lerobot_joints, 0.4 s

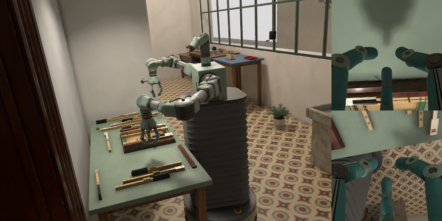R joints 111 69 -98 126 -116 116 -40, 370 -330 221, 0 0 -100, -53 -85 0, 32, tips 0 -24 147, 20 12 147, -21 12 146. L joints 84 60 -85 113 -130 112 53, 444 317 117, 0 2 -100, 81 59 1, 32, tips 0 24 147, 20 -12 146, -21 -12 147. Torso joints 349. Base. Camera 395 1760 771, -4 -95 -31, -99 8 -12
{"right_j1.pos": 111.5, "right_j2.pos": 68.8, "right_j3.pos": -98.3, "right_j4.pos": 125.9, "right_j5.pos": -116.1, "right_j6.pos": 116.5, "right_j7.pos": -40.1, "right_grip.pos": 22, "right_thumb_x.pos": 0.0, "right_thumb_y.pos": -24.0, "right_thumb_z.pos": 146.7, "right_index_x.pos": 20.4, "right_index_y.pos": 12.0, "right_index_z.pos": 146.6, "right_middle_x.pos": -20.8, "right_middle_y.pos": 11.8, "right_middle_z.pos": 146.4, "left_j1.pos": 83.5, "left_j2.pos": 59.8, "left_j3.pos": -84.8, "left_j4.pos": 113.3, "left_j5.pos": -130.5, "left_j6.pos": 111.6, "left_j7.pos": 53.2, "left_grip.pos": 22, "left_thumb_x.pos": 0.0, "left_thumb_y.pos": 23.6, "left_thumb_z.pos": 146.9, "left_index_x.pos": 20.5, "left_index_y.pos": -12.4, "left_index_z.pos": 146.4, "left_middle_x.pos": -20.9, "left_middle_y.pos": -12.1, "left_middle_z.pos": 146.5, "t1.pos": 349.3, "forward.pos": 0.0, "left.pos": 0.0, "turn_left.pos": 0.0}

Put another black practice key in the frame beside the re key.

{"right_j1.pos": 111.5, "right_j2.pos": 68.8, "right_j3.pos": -98.3, "right_j4.pos": 125.9, "right_j5.pos": -116.1, "right_j6.pos": 116.5, "right_j7.pos": -40.1, "right_grip.pos": 22, "right_thumb_x.pos": 0.0, "right_thumb_y.pos": -23.6, "right_thumb_z.pos": 146.5, "right_index_x.pos": 20.6, "right_index_y.pos": 11.5, "right_index_z.pos": 146.8, "right_middle_x.pos": -20.6, "right_middle_y.pos": 11.6, "right_middle_z.pos": 146.8, "left_j1.pos": 77.4, "left_j2.pos": 69.5, "left_j3.pos": -78.5, "left_j4.pos": 111.4, "left_j5.pos": -130.9, "left_j6.pos": 111.6, "left_j7.pos": 81.1, "left_grip.pos": 23, "left_thumb_x.pos": 0.0, "left_thumb_y.pos": 23.2, "left_thumb_z.pos": 146.7, "left_index_x.pos": 20.1, "left_index_y.pos": -12.1, "left_index_z.pos": 146.4, "left_middle_x.pos": -20.7, "left_middle_y.pos": -12.1, "left_middle_z.pos": 146.4, "t1.pos": 349.3, "forward.pos": 0.0, "left.pos": 0.1, "turn_left.pos": 0.0}
